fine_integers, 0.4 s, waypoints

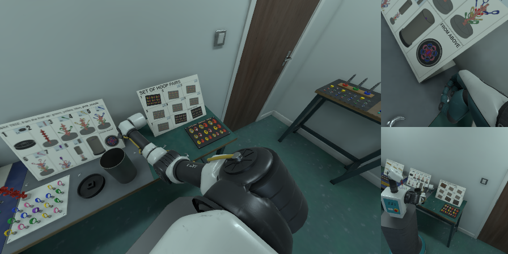R 652 -199 12, 0 -1 -100, 99 15 0, 0, tips 18 38 106, 19 53 108, 6 44 65, -10 41 59, -22 41 53. Base. Head -48 47. Camera 49 -63 664, 45 -51 -74, -75 -66 1
65172,-19920,1242,20449,23832,-103,0,1798,3769,10599,1893,5264,10819,635,4356,6548,-984,4139,5867,-2162,4063,5323,0,0,0,-8455,8189

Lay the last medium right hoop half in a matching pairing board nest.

63587,-22006,9724,23585,20668,-342,18,1850,4140,10406,2003,4946,10586,627,4358,6540,-990,4153,5855,-2132,4066,5311,-20,-13,-5,-8453,8189
